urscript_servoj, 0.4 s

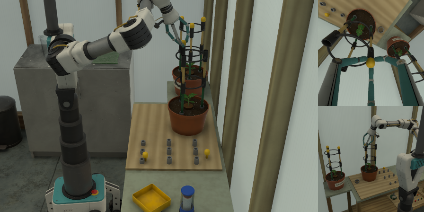R joints 119 28 -93 112 94 -79 3, 586 30 1268, 41 16 -90, 9 97 22, 24, tips 0 -19 198, 13 10 199, -17 11 200. Torso joints 423. Base. Camera 255 -1845 2074, 10 85 -52, 99 -11 0
servoj([2.0851, 0.4906, -1.6180, 1.9542, 1.6392, -1.3769, 0.0585])
rq_move(219)
set_thumb([0.000, -0.019, 0.198])
set_index([0.013, 0.010, 0.199])
set_middle([-0.017, 0.011, 0.200])
set_torso([0.423])
set_base([0.000, 0.000, 0.0000])

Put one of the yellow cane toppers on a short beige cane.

servoj([2.1096, 0.4957, -1.5915, 1.9389, 1.6788, -1.4080, 0.0398])
rq_move(206)
set_thumb([0.000, -0.026, 0.199])
set_index([0.021, 0.013, 0.199])
set_middle([-0.023, 0.014, 0.199])
